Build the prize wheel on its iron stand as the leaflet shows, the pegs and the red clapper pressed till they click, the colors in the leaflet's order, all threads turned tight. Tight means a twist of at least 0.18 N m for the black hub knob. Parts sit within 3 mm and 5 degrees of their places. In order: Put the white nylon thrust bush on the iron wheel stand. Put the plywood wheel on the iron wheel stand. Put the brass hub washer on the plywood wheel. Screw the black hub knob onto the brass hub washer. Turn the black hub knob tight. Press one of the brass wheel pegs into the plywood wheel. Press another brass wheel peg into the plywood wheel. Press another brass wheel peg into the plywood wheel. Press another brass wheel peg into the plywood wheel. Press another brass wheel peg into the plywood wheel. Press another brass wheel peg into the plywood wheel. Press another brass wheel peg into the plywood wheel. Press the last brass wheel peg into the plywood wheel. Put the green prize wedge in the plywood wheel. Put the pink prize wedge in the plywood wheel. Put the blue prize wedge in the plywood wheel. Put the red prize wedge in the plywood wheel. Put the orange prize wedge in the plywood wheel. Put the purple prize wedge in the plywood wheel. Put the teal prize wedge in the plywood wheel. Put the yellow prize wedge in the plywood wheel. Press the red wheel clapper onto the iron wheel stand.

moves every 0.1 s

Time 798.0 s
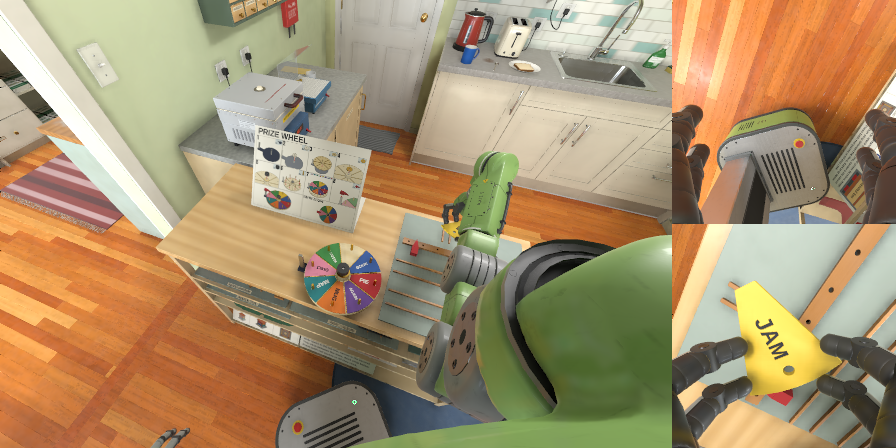C551 R599666375501600501514500401054t518466636i518535637m482535637r482465636e572614307 L398735230500600500496500600126t518574647i518426647m482426647r482574647e476651230 E480552

R452502495500551502500
R452502495499551501500
R452502495499551501500
R453502495500551501500e473510481
R453503495500551501500
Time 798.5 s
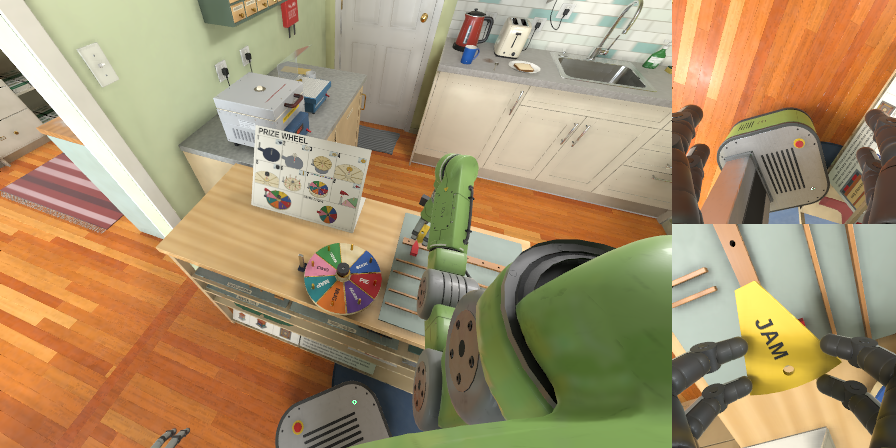C551 R574666372501600501430501428054t518466636i518535637m482535637r482465636e561622300 L398735230500600500496500600126t518574647i518426647m482426647r482574647e477651230 E480552

R453502495500551501500
R452502494500551501500
R453502494500551501500
R452503494499550502500e478505492
R453502495500549502500e479499493
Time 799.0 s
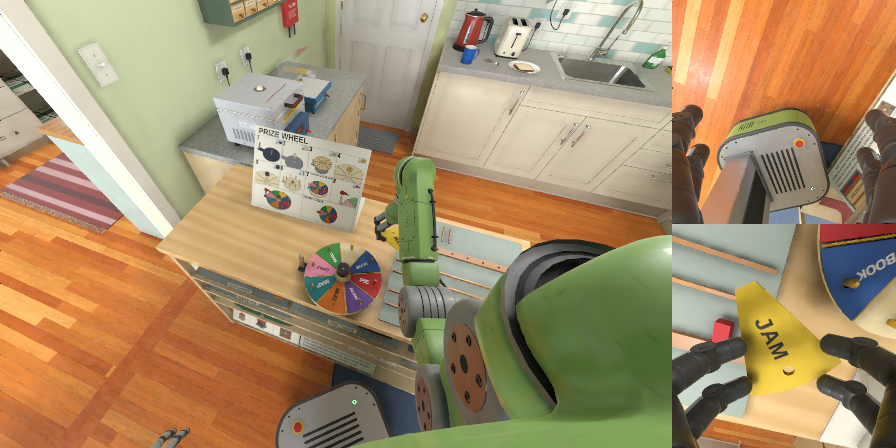C551 R551666369501600501400501503054t518466636i518535637m482535637r482465636e553628297 L398735230500600500496500600126t518574647i518426647m482426647r482574647e477651230 E480552

R453502495500544501500e479496494
R453502495500537501500e479497496
R454504494500526501500e479498497
R458506495500515501500
R469509497500507501500
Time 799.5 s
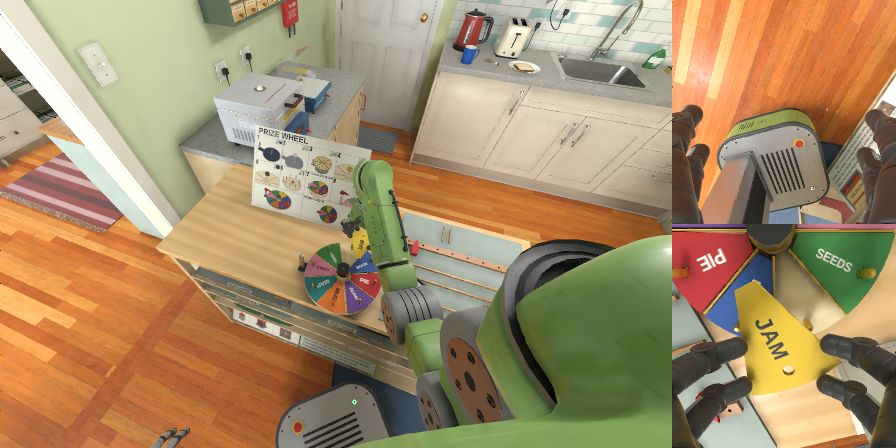C551 R524667366501600500423501564054t518466636i518535637m482535637r482465636e545628296 L398735230500600500496500600126t518574647i518426647m482426647r482574647e477651230 E480552

R480511498
R491508499
R498503500
hold
hold
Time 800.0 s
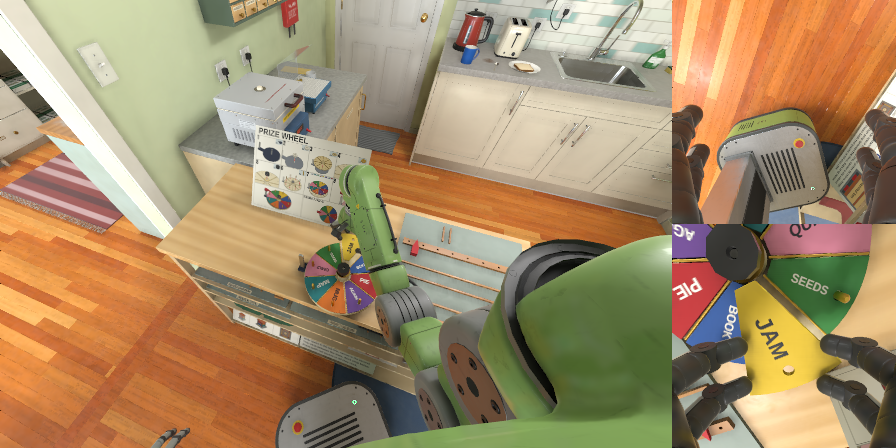C551 R518670365501600500425500566054t518466637i518535637m482535637r482465636e543630296 L398735230500600500496500600126t518574647i518426647m482426647r482574647e477650230 E480552

R502508500
R502514501499500500500
R501516501
R501514501
R501512500
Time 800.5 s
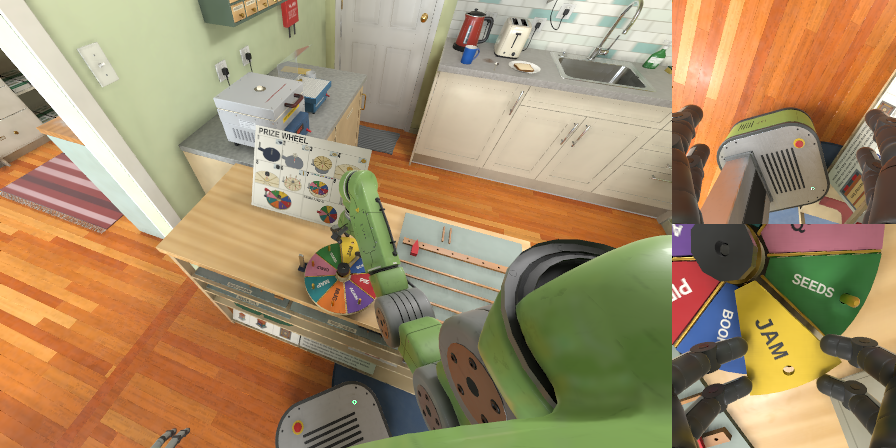C551 R518675365501600499425501566054t518466637i518535637m482535637r482465636e543632296 L398735230500600500496500600126t518574647i518426647m482426647r482574647e477651230 E480552

R502512500
R502513500
R502515500
R501513500
R501510500
